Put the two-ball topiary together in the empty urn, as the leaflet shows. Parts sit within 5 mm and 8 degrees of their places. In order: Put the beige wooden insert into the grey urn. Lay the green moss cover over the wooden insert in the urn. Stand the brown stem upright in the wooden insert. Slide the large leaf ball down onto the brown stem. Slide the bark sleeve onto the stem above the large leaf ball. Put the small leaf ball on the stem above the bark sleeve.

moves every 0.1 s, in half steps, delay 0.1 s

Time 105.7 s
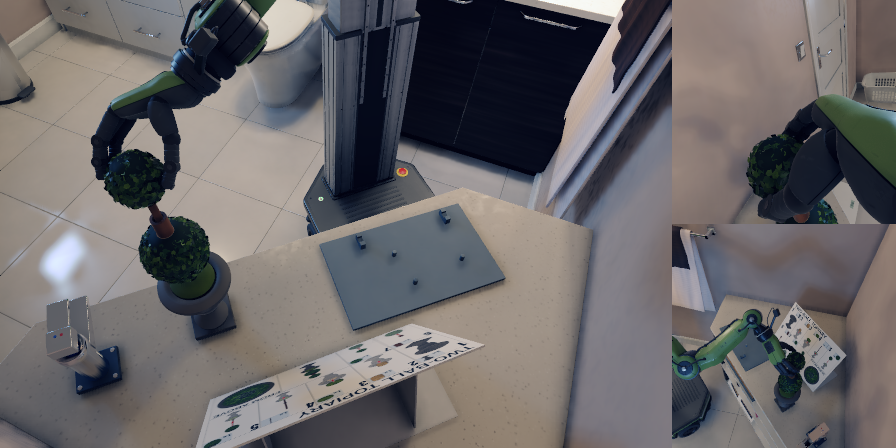C555 R439614349487567427402500518072t516504624i521589625m504591625r487585622e455617443

R502526500
R504534500
R506540500500498500500
R506536500
R504528500500498500500
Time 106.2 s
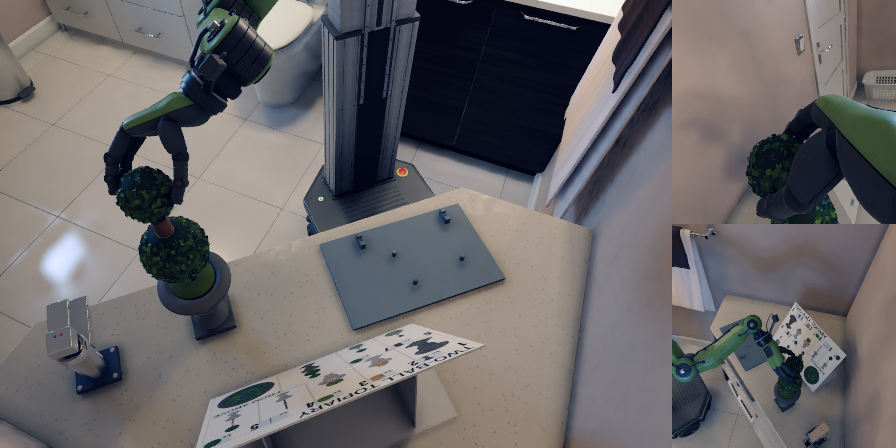C555 R440622349487567427401500517072t517504624i521590625m504591625r487585622e455620445

Rt499513500
R502504500
hold
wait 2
R500500500t500510500i500495500m500496500
Rt500503500i500498500m500499500
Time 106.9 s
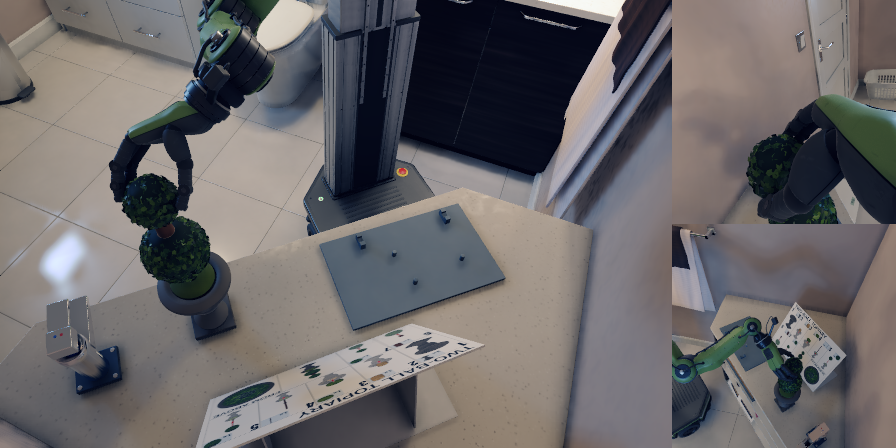C555 R440625349488567427401500516072t516504624i521590625m504591625r487585622e455621446

Rt500499500i500501500m500501500r500501500
Rt500498500i500502500m500502500r500503500
Rt500497500i500503500m500504500r500504500
Rt500496500i500504500m500505500r500505500
Rt500492500i500509500m500507500r500513500
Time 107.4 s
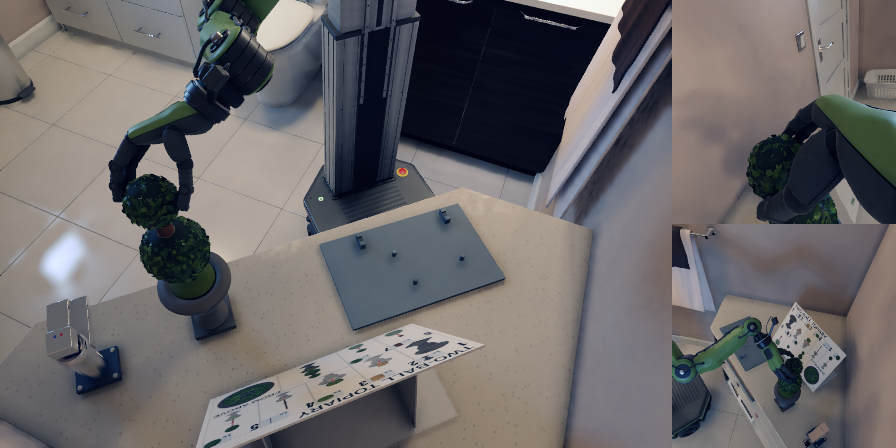C555 R440625349488567427401500516078t516501624i521592625m504594625r487588622e455621446

Rt499493500
hold
hold
hold
Ri500499500
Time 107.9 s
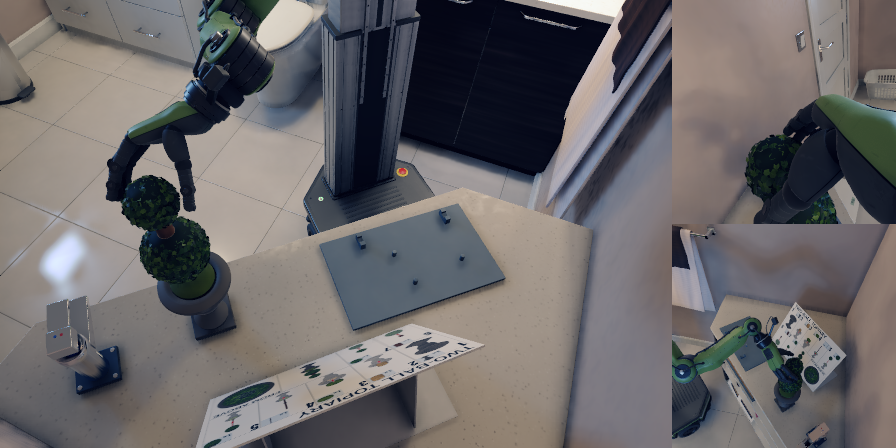C555 R440625349488567427401500516093t515493624i521601625m504600625r487600622e455621446

hold
hold
R502492508500502500500
R505484516500506500500
R506474528500508500500
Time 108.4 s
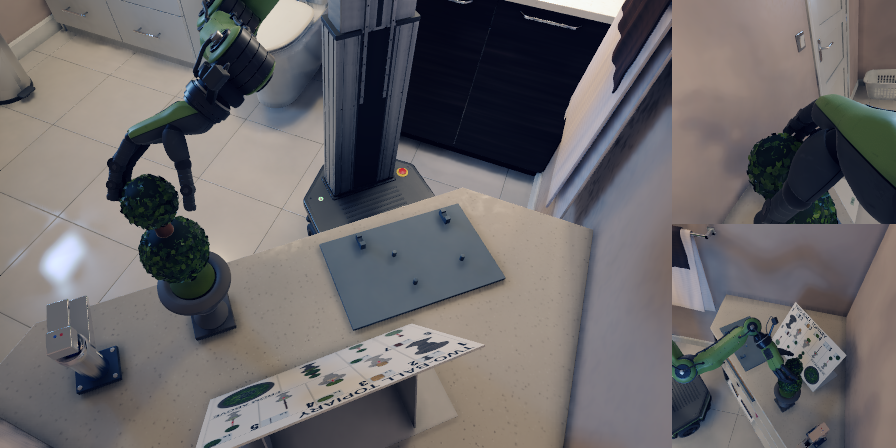C555 R440625349487567427401500517093t515493624i521600625m504600625r487600622e454621446

R508464537498512500500
R511450545498512502500
R513438549500512504500
R513428547498508506500
R512426539496502508500
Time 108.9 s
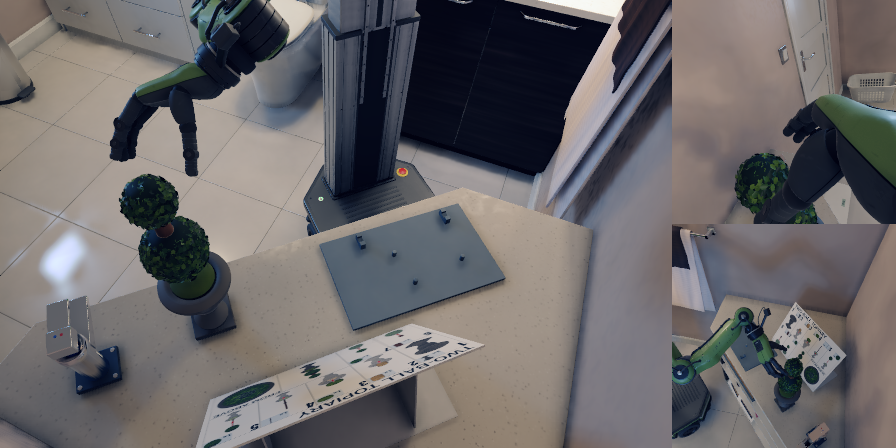C555 R442614359480566428404499526093t515493624i521600625m504600625r487600622e452618447

R509434525495498510500
R503446510493494510500
R500460502493494510500
R498474498496496506500
R500486498498498504500
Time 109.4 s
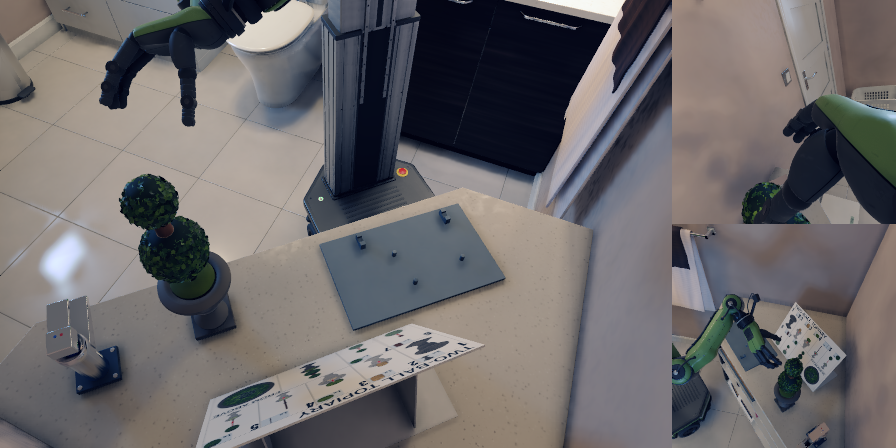C555 R444598364476561424403493525093t515493624i521600625m504600625r487600622e448611447

hold
hold
R500500500
hold
hold
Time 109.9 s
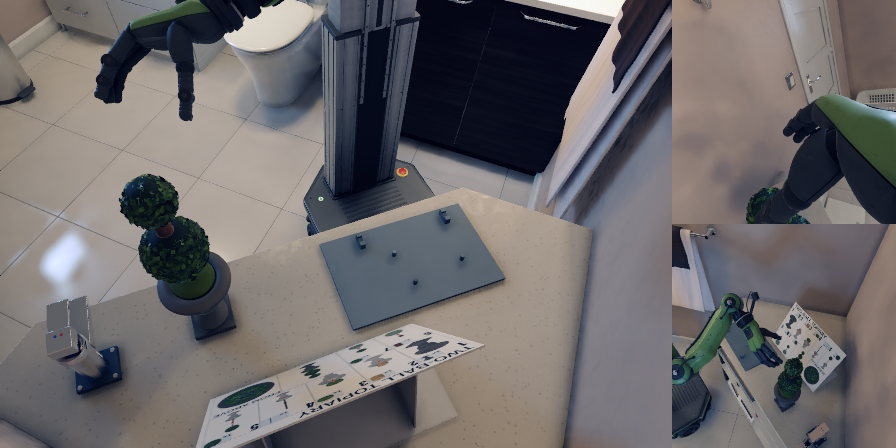C555 R444596364476559423403491524093t515493624i521600625m504600625r487600622e447611447

hold
hold
hold
hold
hold
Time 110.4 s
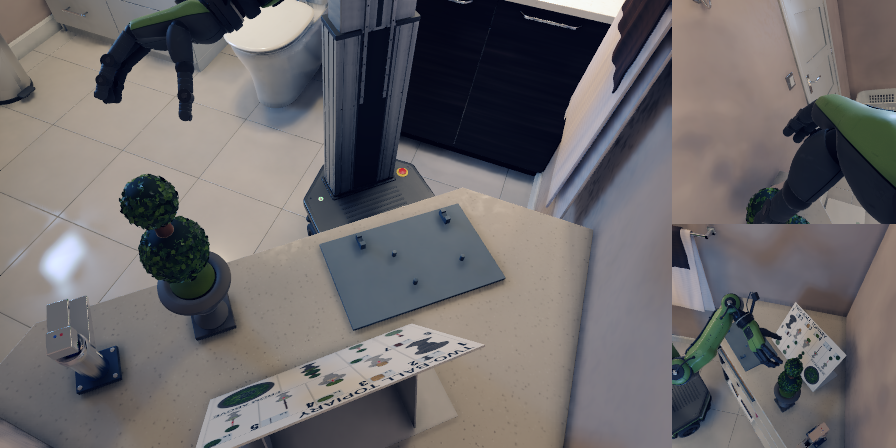C555 R444596364476560423403491524093t515493624i521600625m504600625r487600622e447611447

done
